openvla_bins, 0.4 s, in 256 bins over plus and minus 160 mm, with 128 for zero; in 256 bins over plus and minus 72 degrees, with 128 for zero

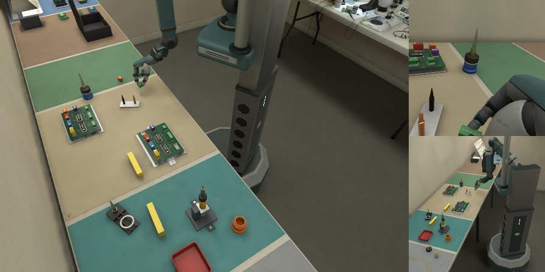R -295 -247 1253, -15 93 35, -96 -22 18, 0, tips 15 36 124, 16 58 125, 6 45 63. Base. Camera 849, 1 -66 -75

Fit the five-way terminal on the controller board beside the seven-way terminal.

171 187 76 128 111 109 1 128 128 128 128 128 128 128 128 128 128 128 128
